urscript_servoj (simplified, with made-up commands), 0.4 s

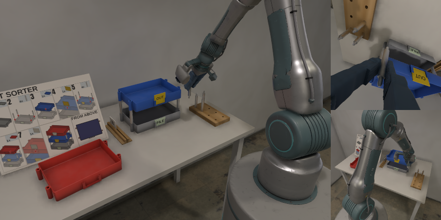R joints -2 23 117 39 15 -56, 614 63 975, 46 18 -87, -38 93 -1, 13. Torso joints 164. Camera -382 499 1465, 83 -27 -49, -31 -95 0
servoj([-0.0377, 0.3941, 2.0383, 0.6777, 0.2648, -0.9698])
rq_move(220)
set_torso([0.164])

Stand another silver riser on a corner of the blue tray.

servoj([-0.2004, 0.3474, 1.9212, 0.3004, 0.3760, -0.4791])
rq_move(255)
